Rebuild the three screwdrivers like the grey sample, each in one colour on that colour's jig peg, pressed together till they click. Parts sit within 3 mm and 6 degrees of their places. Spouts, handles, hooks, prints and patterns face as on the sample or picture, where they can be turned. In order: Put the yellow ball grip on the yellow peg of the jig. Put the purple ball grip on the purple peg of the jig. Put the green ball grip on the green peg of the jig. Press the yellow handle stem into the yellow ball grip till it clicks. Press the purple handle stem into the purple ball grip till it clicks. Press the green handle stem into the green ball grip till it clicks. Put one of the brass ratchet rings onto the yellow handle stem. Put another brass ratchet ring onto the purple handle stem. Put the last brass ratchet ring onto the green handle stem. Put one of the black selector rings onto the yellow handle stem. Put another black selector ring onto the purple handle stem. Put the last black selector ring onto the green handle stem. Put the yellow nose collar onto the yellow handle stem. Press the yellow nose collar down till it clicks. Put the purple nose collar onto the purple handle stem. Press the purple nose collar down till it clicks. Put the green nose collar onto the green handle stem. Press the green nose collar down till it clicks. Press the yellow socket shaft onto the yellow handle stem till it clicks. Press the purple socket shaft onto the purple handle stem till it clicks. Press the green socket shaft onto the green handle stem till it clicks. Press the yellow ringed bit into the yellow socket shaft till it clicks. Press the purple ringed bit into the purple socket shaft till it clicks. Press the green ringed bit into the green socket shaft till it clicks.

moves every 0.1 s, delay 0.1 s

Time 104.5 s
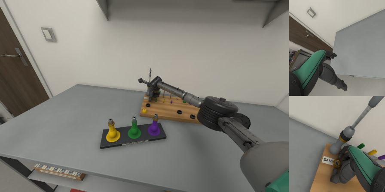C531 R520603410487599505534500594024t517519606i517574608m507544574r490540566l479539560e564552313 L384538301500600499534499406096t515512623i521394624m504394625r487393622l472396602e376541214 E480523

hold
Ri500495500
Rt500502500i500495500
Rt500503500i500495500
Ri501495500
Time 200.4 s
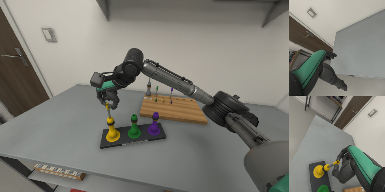C531 R468561327496600502414495551003t519534605i518558607m506545562r490543556l478542551e569547313 L384537301500600499534499406096t515512623i521394624m504394625r487393622l472396602e376541214 E480523

hold
hold
R500506501t500508497i501491496
R500501500t499500500i500499500
Rt500499500i500501500
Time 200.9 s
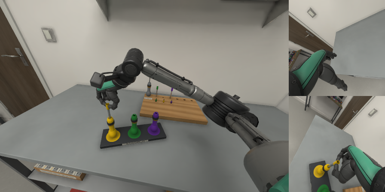C531 R468561327497600502414496551003t519534606i519558607m506545562r490543556l478542551e569547313 L384537301500600499534499406096t515512623i521394624m504394625r487393622l472396602e376541214 E480523

R500501500t500498500i500502500
Rt500497500i500502500
R500499500t500497501i500503500
R500496500t499494501i499506500m500499504r500498503l501498502
R500492500t499496500m500498507r500497504l501497503
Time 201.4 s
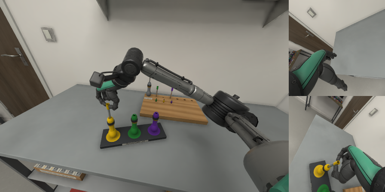C531 R468561327497600501414497551008t519530606i519561608m506545563r490543556l478542551e569547313 L384537301500600499534499406096t515512623i521394624m504394625r487393622l472396602e376541214 E480523

R502491502t499498500i499504500m500499508r500498506l500498505
R506492505500501500500m500500506
R512495512500503500500m500500505
R519498518500504500500r500500502l501500502
R526501525500506500500r500500502
